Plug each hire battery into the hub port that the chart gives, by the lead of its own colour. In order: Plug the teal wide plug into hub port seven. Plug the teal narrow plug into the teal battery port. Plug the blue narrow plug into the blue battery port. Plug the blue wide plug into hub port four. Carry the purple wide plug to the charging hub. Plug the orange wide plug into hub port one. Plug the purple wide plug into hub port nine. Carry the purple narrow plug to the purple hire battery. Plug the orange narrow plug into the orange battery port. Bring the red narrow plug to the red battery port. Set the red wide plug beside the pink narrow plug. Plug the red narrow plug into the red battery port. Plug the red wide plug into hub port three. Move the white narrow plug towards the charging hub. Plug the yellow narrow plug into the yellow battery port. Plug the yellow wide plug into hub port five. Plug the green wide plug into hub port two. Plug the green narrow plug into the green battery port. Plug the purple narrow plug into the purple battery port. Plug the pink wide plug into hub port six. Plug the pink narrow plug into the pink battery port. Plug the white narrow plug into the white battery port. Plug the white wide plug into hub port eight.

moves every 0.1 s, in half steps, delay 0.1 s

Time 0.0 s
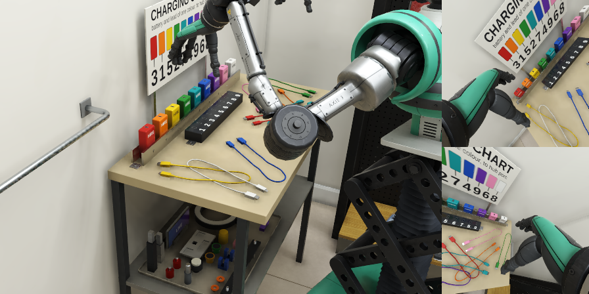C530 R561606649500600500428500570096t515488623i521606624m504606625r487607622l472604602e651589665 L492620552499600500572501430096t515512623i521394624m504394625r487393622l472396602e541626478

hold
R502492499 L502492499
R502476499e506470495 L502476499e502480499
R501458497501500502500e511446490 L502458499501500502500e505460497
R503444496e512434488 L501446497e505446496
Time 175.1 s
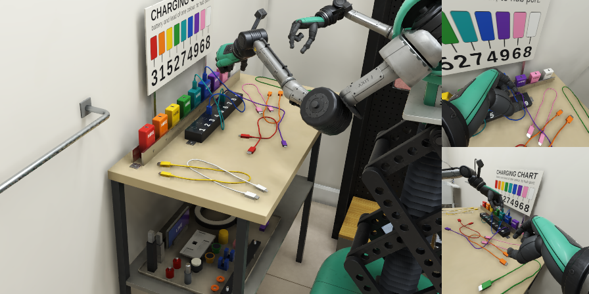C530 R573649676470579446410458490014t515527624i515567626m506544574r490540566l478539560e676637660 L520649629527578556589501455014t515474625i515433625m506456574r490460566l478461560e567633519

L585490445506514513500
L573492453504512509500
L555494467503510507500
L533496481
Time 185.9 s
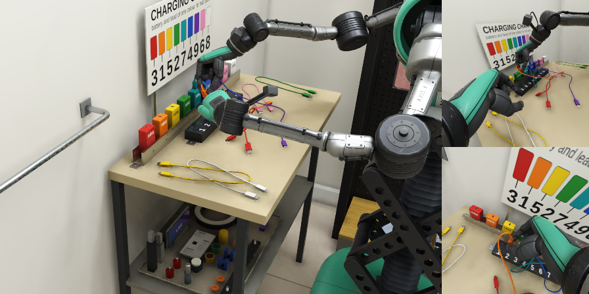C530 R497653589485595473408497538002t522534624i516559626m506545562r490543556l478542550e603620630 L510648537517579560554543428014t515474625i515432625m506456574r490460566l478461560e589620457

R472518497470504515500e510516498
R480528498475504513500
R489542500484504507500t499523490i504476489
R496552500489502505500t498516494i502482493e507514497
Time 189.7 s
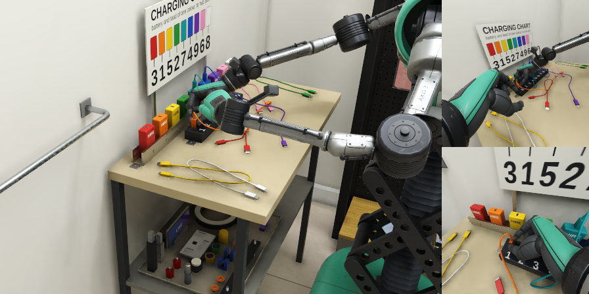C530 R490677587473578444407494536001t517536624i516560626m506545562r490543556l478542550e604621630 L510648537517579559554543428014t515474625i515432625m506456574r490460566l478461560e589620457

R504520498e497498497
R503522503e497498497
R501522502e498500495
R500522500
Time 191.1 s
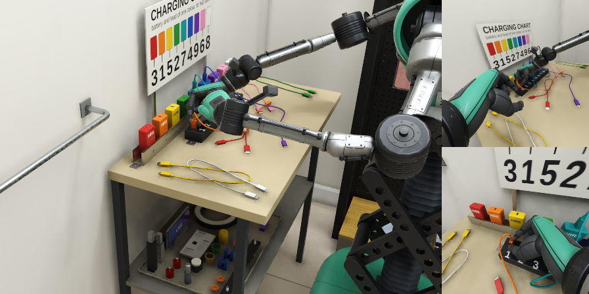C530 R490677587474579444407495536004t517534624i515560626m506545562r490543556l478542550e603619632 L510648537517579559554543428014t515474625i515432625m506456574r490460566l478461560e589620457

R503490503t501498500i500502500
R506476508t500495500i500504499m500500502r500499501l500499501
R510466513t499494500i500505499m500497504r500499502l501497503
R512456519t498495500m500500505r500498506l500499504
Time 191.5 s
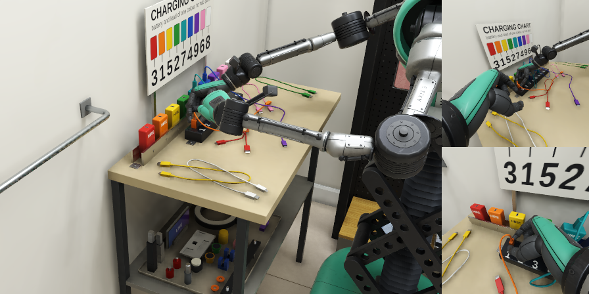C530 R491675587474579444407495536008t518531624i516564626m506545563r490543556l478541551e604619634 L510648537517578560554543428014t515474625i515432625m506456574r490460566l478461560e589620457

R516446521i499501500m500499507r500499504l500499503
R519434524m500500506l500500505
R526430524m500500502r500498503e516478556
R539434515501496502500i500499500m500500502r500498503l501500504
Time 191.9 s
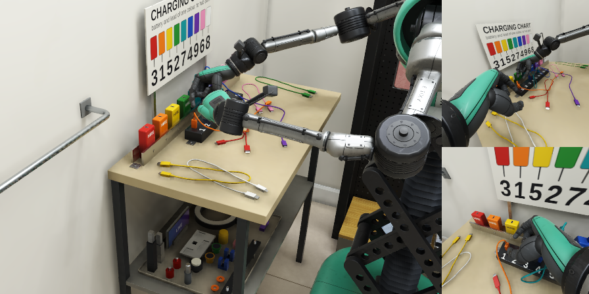C530 R494664592474579445407495536014t516527624i515568625m507543570r490541561l478539555e607618643 L510648537517578560554543428014t515474625i515432625m506456574r490460566l478461560e589620457

R554446505502494504500m500500502r500499503
R573462492502490505500t499500500
R588472481504488509500m500500502r500501501
R594480476504486509500m500501502r500501501
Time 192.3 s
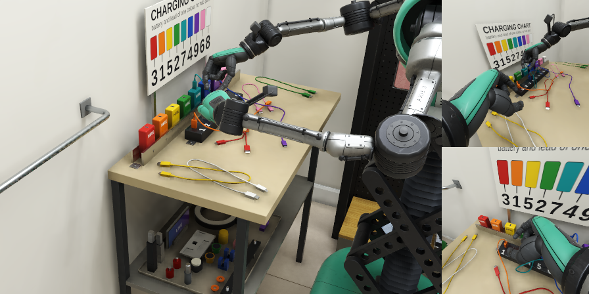C530 R505652593473579445406491533014t516527624i515567625m507543572r490539564l479539559e614616655 L510648537517578560554543428014t515474624i515432625m506456574r490460566l478461560e589620457

R593482477504486509500r500501501e553508542
R573486481503490507500e540502533
R548492485502492504500r500500501
R525498491
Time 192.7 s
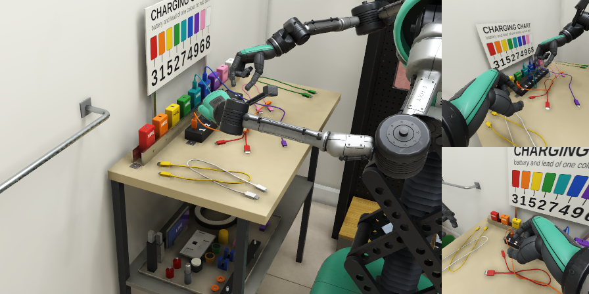C530 R523647589472579445405483525014t515527624i515567625m507544574r490540565l479539559e625619664 L510648537517578560554543428014t515474625i515432625m506456574r490460566l478461560e589620457

R507500497500498500500
hold
hold
hold
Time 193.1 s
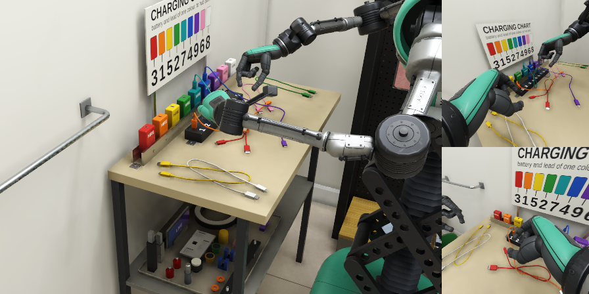C530 R526647588473579445404483523014t515527624i515567625m507544574r490540566l479539559e626619665 L510648537517578560554543428014t515474625i515432625m506456574r490460566l478461560e589620457

R498496516502498499500i500499500
R494494537505494498500t501509498i502490497m500500499r500500499l500500499
R491494565510488498500t500501500i500498500m499500500r499500500l500499500
R488492588514486496500t501505499i501494499
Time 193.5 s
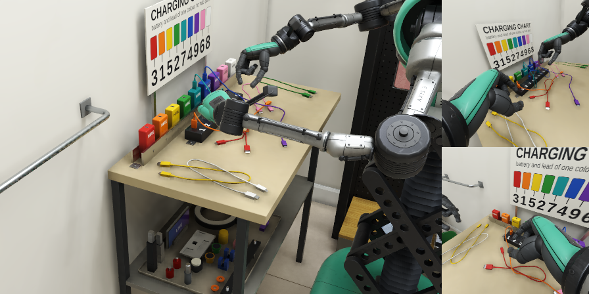C530 R525647593475581446403483519007t516531623i516562624m507544574r490540566l479539559e627617667 L510648537517578560554543428014t515474625i515432625m506456574r490460566l478461560e589620457

R487490600515484495500t501516495i502484495m500500497r500501498l500500498
R487490595518480496500t500500501i500499500m501500500r501500500l500501500
R488494577521478497500t499494502i498508502m500500501r500500501l500500501
R492496556523476497500
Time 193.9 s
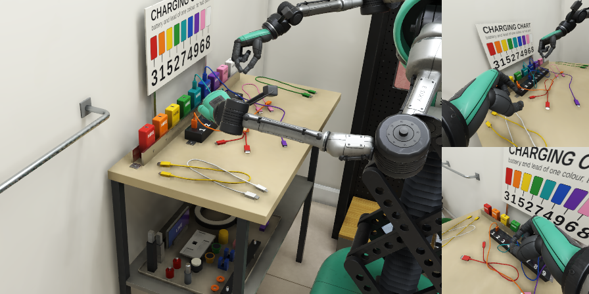C530 R523645613484587454401484505000t516536622i517556623m507544573r490540565l478539559e629606674 L510648537517579559554543428014t515474625i515432625m506456574r490460566l478461560e589620457

R494502537525472498500
R495504528526470500500
R495506524529470501500i500501500
R495504524529470501500e482482495
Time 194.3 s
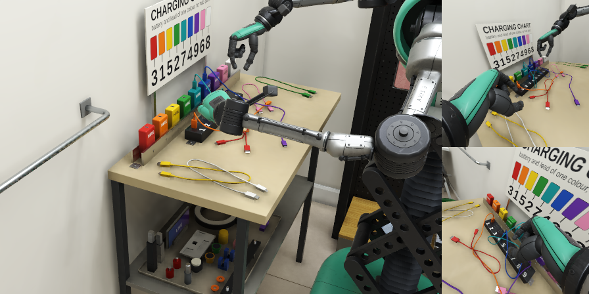C530 R522646622493595468402486483010t515529624i515564625m506544574r490540566l478539560e627601674 L510648537517579560554543428014t515474625i515432625m506456574r490460566l478461560e589620457

R496506521528472503500e485484496
R497506523527472506500
R499506522526470508500
R500506524526470508500
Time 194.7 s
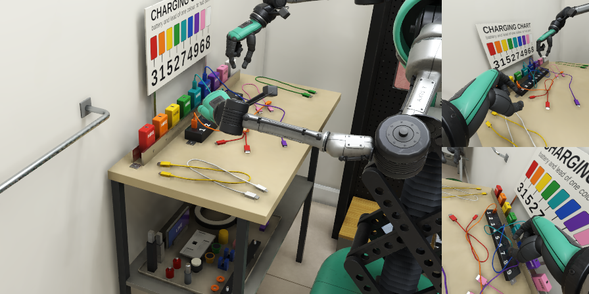C530 R521648627495599487409490460010t515529624i515564625m506544574r490540566l478539560e624598673 L510648537517578560554543428014t515474625i515432625m506456574r490460566l478461560e589620457

R500506524525470511500
R499506522525470511500
R500508524524472511500
R499506522523472514500
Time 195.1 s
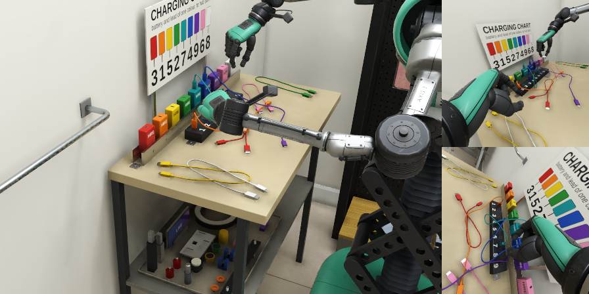C530 R521649633488599503421492439010t515529624i515564625m506544574r490540566l478539560e623598673 L510648537517579559554543428014t515474624i515432625m506456574r490460566l478461560e589620457

R500508524522470515500
R500508524521470517500
R500508526519470518500
R502508525519470518500
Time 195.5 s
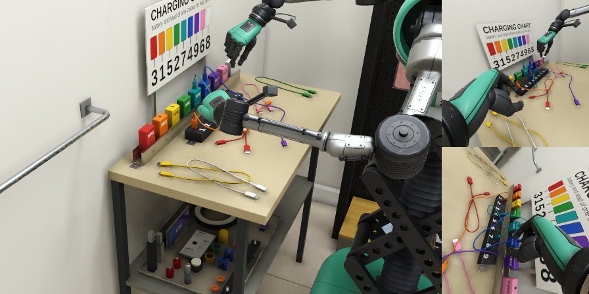C530 R520651638475596515436495423010t515529624i515564625m506544574r490540566l478539560e625599674 L510648537517579560554543428014t515474625i515432625m506456574r490460566l478461560e589620457

R501514523516472517500
R502520519515476515500e511506504
R501532513512482512500e507510501
R501544508508488509500e503518497
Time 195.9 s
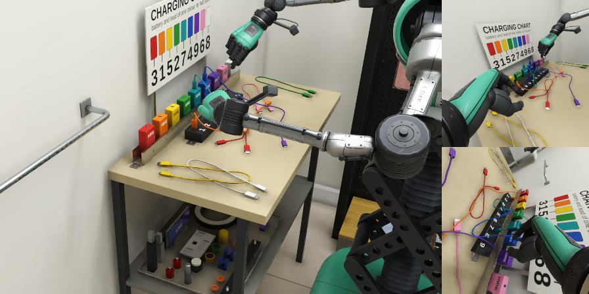C530 R520654643461590520453499412010t515529624i515564625m506544574r490540566l478539560e628600675 L510648537517579560554543428014t515474625i515432625m506456574r490460566l478461560e589620457

R502556504504492505500e503524492
R501552502502494505500
R502540499502496504500
R502526499501496502500
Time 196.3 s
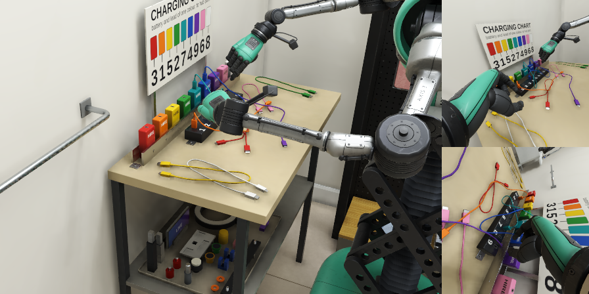C530 R520665644456587520458500409010t515529624i515564625m506544574r490540566l478539560e628605674 L510648537517579559554543428014t515474625i515432625m506456574r490460566l478461560e589620457

R499512498
hold
hold
hold
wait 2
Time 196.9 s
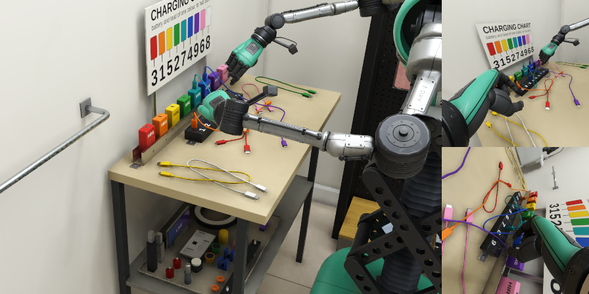C530 R520667644455587520459499409010t515529624i515564625m506544574r490540566l478539560e628607673 L510648537517579560554543428014t515474625i515432625m506456574r490460566l478461560e589620457

R496508502
R493518503
R489530505503500501500
R487536506
R488534503
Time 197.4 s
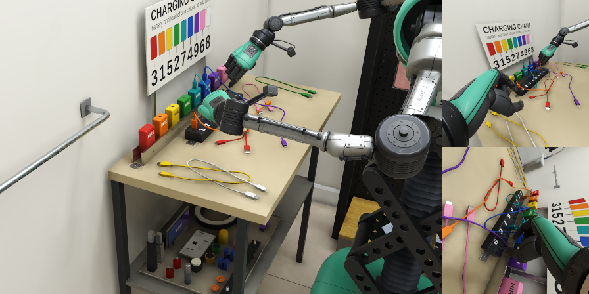C530 R518670644455587520459500409010t515529624i515564625m506544574r490540566l478539560e627608671 L510648537517579560554543428014t515474625i515432625m506456574r490460566l478461560e589620457

R491524504
R495516502
R498510501
R498504501
